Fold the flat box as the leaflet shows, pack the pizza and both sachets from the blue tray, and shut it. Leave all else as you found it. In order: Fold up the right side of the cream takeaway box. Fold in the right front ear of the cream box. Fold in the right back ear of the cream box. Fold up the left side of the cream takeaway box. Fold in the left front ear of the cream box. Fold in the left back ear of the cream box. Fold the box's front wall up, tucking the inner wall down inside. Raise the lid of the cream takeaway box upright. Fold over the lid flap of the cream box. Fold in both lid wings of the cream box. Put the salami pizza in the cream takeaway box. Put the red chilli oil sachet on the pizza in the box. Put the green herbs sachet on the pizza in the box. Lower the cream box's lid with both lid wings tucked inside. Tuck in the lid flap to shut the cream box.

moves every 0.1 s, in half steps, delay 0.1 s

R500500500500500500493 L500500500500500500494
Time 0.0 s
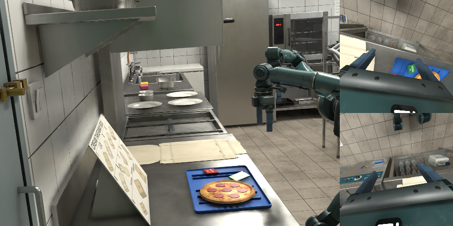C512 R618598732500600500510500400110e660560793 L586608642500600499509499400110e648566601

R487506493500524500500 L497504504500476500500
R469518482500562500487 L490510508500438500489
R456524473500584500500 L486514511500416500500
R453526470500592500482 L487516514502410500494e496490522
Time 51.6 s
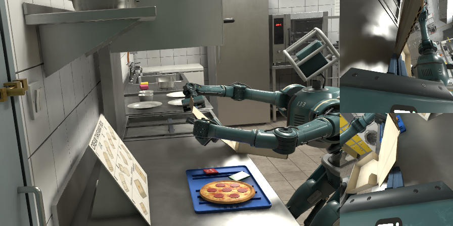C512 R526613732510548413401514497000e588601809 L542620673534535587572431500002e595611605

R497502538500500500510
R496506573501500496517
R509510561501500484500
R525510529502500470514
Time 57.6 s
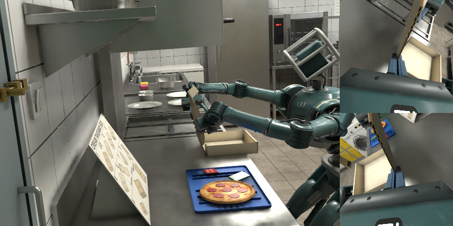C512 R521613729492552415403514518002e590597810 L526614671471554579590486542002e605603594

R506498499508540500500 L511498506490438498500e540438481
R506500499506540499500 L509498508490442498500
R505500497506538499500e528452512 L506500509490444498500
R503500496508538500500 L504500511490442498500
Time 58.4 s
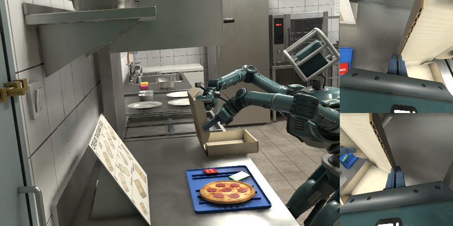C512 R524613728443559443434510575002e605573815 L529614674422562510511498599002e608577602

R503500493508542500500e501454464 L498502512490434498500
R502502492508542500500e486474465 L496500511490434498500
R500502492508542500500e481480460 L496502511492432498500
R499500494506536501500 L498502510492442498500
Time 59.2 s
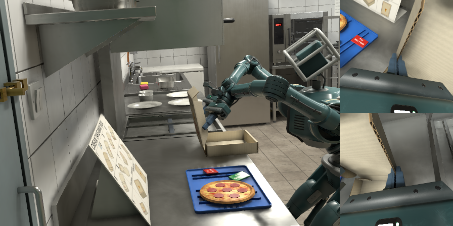C512 R525613726424562483480502598002e601561799 L528614677430561464458506591002e596569628

R498500487512564500500e480460384 L504500489510562500500e543518392
R498502491510566502500e482468374 L502500490510562502500e547530393
R497500493510564502500 L502498490510562502500e548542401
R499500494510556502500 L502500490510554500500e544542419
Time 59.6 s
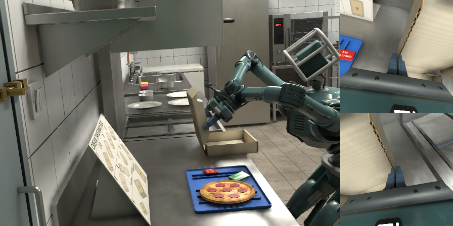C512 R524613724424562519522496598002e598555780 L529614675421562499499500600002e603573610

R501500496506534501500 L501500494506530501500
hold
hold
hold
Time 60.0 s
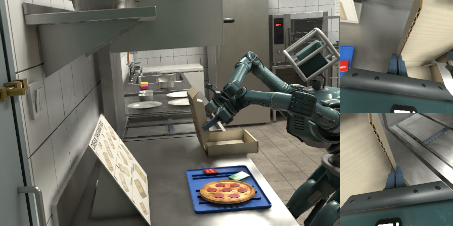C512 R524613723429561537541493591002e596555766 L529614675423561517519496598002e609578599

R499500504496472499500 L499500496502508498500
R500500508490444500500 L499500496502516498500
R504500513490434500500 L500500498502518500500
R502500511490434500500 L501500496502518500500
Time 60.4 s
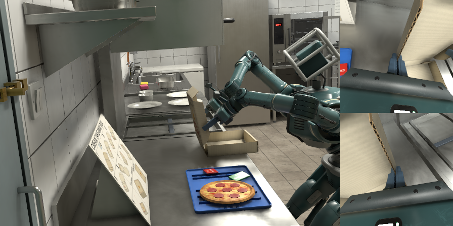C512 R525613725422562507508498600002e599556785 L529614674426561526529495596002e611581596

R500500508490434500500e524538617 L499500494504518501500
R500502508490434498500e523546602 L499500496504518501500
R501502506492438498500 L499500496502516502500
R499502506492444498500 L498498498502516502500
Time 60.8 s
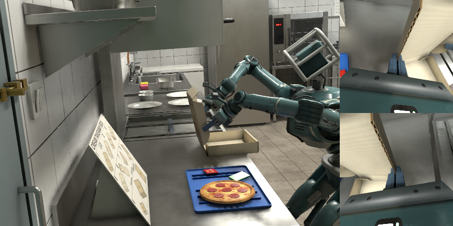C512 R524613727429561465459505591002e603566808 L529614673430561538543493590002e614584592

R487502491494460497500 L487500485502512500500
R468504463497482493500 L467502461501504496500
R454504444502496490500 L454502444502500492500
R450506441502500488500 L451504439502500490500
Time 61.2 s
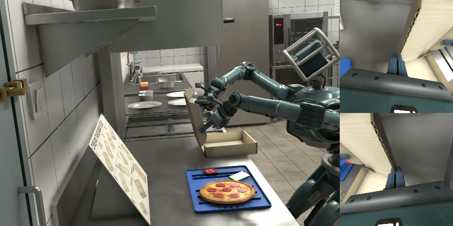C512 R518613720440563450443511582002e597572806 L522614666435563543547489588002e614587591

R450508443502500490500 L450504441500500490500
R450508443502500490500 L450504441500498490500
R448508441502500490500 L451504439500498490500
R448508441502502490500 L451504439500498490500
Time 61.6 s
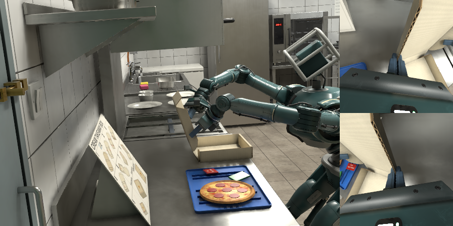C512 R507614707446568450444515581002e587575791 L512615653441568543546484587002e610590593

R448508443502502490500 L451506439500498490500
R448508443502502490500 L451504439500500492500
R457508457502500490512 L461504452500502492512
R477508481499496494500 L478504477501504494500
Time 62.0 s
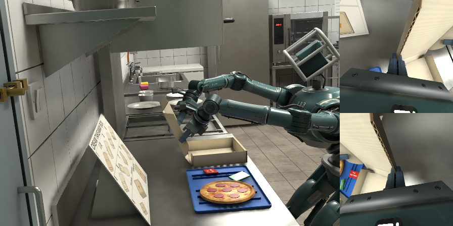C512 R498614696452572451445519581002e581580776 L502616642447572544545480587002e604592597

R499498504498494498516 L500498490500504498516
R521488520498496502500 L523490486500504500500
R533482527499498504508 L535486478502502502508
R537486530500498502500 L537486477501502504500
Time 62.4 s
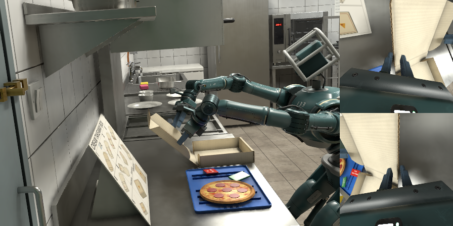C512 R500614698455573448442521579026e580582775 L504615638450573546548479585027e603592599

R537494519497514493510e522466533 L536494483503488494510e536488472
R535506499496540481500 L536506495508462481500
R536514483496556471511 L534516503510444471511
R537518477494562468500 L534520503510438467500
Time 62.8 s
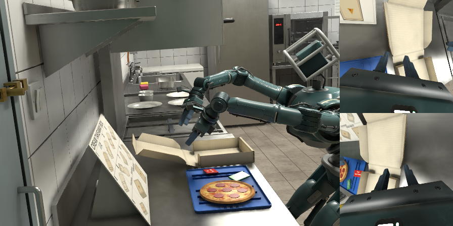C512 R509614699452577458467529590049e585572778 L513615636447577537523471593049e612589592

R537518479492562468511 L534518503510438467511
R537516479492562468500 L536516503512438468500
R535516478494562466511 L534518505512438470511
R535518478494564466500 L534520505510438467500
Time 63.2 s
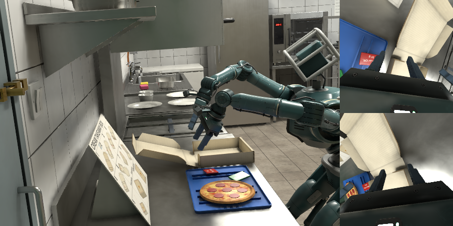C512 R517618694457587475519536591069e588565766 L521619636454587519470464589069e614584593

R537518479494564468511 L534518503510438467511e492472519
R537518479494564468500 L536518505512436468500
R537516479492562468511 L536516503512436468511
R537518479492562468500 L534518503510438467500
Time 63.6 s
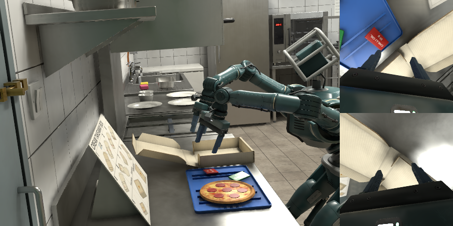C512 R525622689471595489567529568088e589566754 L529623637470595508426471560089e612579596

R537518479494562468511 L534518503510438467511
R537518479494562468500 L536518505512438470500
R535518478494560468511e492530470 L534518503510440469511
R532518480494556470500e490530478 L532516504510444469500
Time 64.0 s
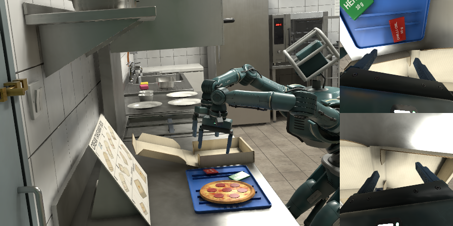C512 R532625685488599493593514533104e588569747 L535627637487599506403486522104e610578599

R525514485494544476500 L524512503509456477500
R514506492498524487500 L514506501504476489500
R507502497499510496500 L506502501501490496500
L502502500500498498500e499494504
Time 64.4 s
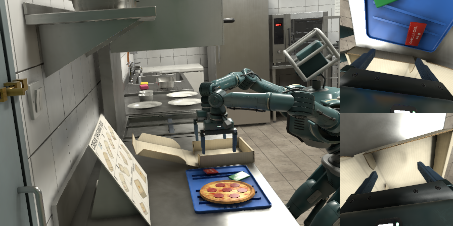C512 R537628682501600491600500506109e587573743 L540629638499600508400500494110e609578600

R500500500500500500500 L500500500
hold
hold
B500501500
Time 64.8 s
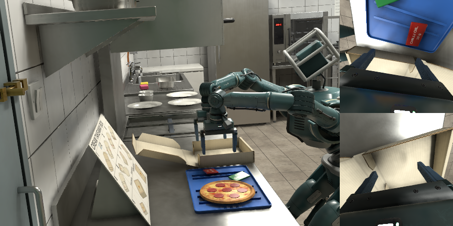C512 R537628682501600491600500505109e587573743 L540629638500600509400500494110e609577600

B500503500
B501507500
B501511500
R498500500 B501514500
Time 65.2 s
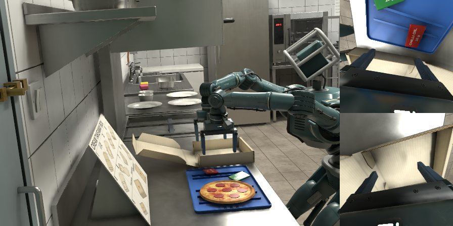C512 R537628680501600491600500506109e587573740 L540629635500600508400500494110e609577598

B501517500
B501520500
B501523500
B501526500
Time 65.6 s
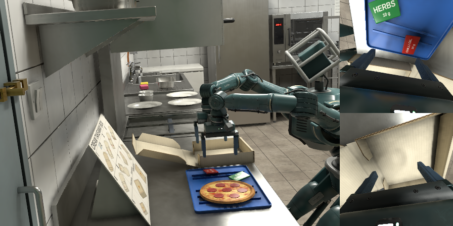C512 R537628672501600491600500506109e587573734 L540629628500600508400500494110e609577592

B502529500
B502531500
B502533500
B502535500
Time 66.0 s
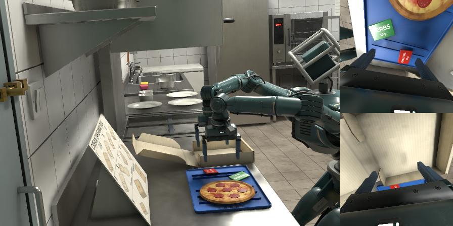C512 R537628659501600491600500506109e586573722 L540629614500600508400500494110e609577579

B502536500
B502537500
B502537500
B502537500
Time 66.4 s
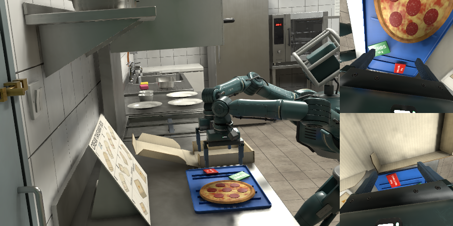C512 R537628641501600491600500506109e586573702 L540629596500600509400500494110e608577559

B502538500
B503538500
B503538500
R500500500 B502536500
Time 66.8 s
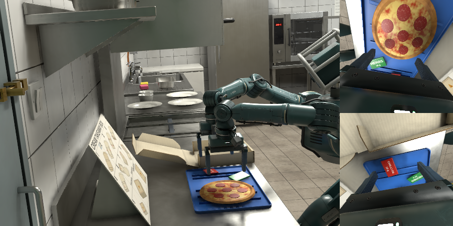C512 R536628624501600491600500506109e586573685 L539629579500600509400500494110e608577542

B502535500
B502533500
B502531500
B501529500
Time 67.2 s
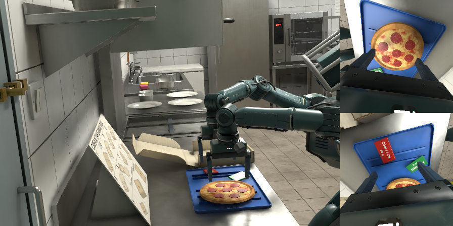C512 R536628609501600492600500506109e586573670 L539629564500600509400500494110e608577527

B501526500
B501524500
B502521500
B501518500
